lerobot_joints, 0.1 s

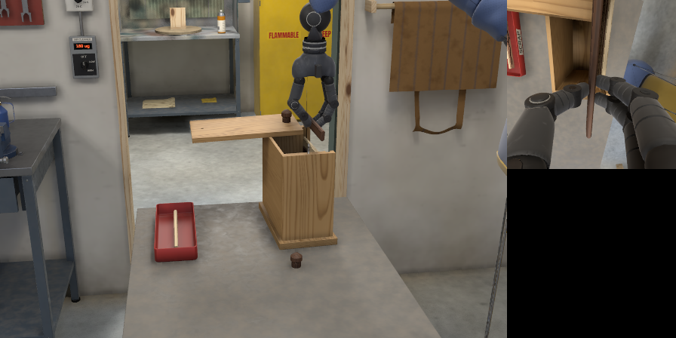R joints 126 34 -117 121 -72 22 -22, 647 -148 334, 1 -3 -100, -96 -26 0, 5, tips 0 -14 176, 15 14 178, -15 14 178. Torso joints 793. Base. Camera 668 1509 797, 8 -94 -34, -100 -8 -1
{"j1.pos": 125.9, "j2.pos": 33.6, "j3.pos": -117.1, "j4.pos": 120.8, "j5.pos": -71.6, "j6.pos": 21.5, "j7.pos": -21.8, "grip.pos": 3, "thumb_x.pos": 0.0, "thumb_y.pos": -13.6, "thumb_z.pos": 176.3, "index_x.pos": 15.2, "index_y.pos": 13.6, "index_z.pos": 177.5, "middle_x.pos": -15.2, "middle_y.pos": 13.6, "middle_z.pos": 177.5, "t1.pos": 792.5, "forward.pos": 0.0, "left.pos": 0.0, "turn_left.pos": 0.0}

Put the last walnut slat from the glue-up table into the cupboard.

{"j1.pos": 126.1, "j2.pos": 37.7, "j3.pos": -119.0, "j4.pos": 123.4, "j5.pos": -72.3, "j6.pos": 19.8, "j7.pos": -23.4, "grip.pos": 0, "thumb_x.pos": 0.0, "thumb_y.pos": -0.2, "thumb_z.pos": 170.7, "index_x.pos": 15.2, "index_y.pos": 3.1, "index_z.pos": 173.3, "middle_x.pos": -15.2, "middle_y.pos": 3.4, "middle_z.pos": 173.2, "t1.pos": 790.9, "forward.pos": 0.0, "left.pos": 0.0, "turn_left.pos": 0.0}
